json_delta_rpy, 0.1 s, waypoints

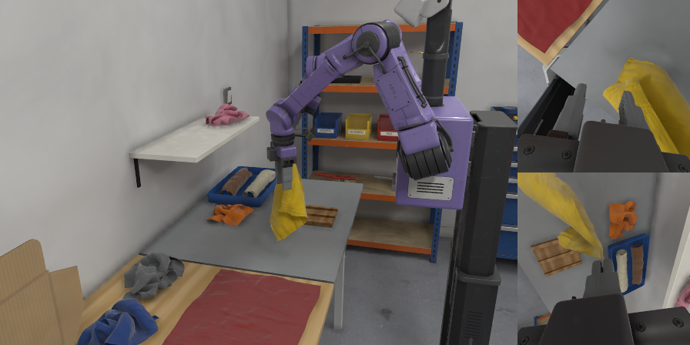R 466 -84 404, 42 -13 -90, 91 5 41, 1. L 451 98 271, 0 -4 -100, 56 -83 3, 44. Base. Camera 148 1323 732, 28 -90 -32, -96 -29 -3

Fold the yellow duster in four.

{"right": {"position": {"x": 2.2, "y": 2.6, "z": 2.8}, "rotation": {"roll": -3.5, "pitch": 0.0, "yaw": 0.0}, "grip": 0.03}, "left": {"position": {"x": 1.3, "y": 11.8, "z": -0.1}, "rotation": {"roll": 1.4, "pitch": -4.4, "yaw": -10.6}}, "base": {"forward": 0.9, "left": 0.0, "turn_left": 0.0}}
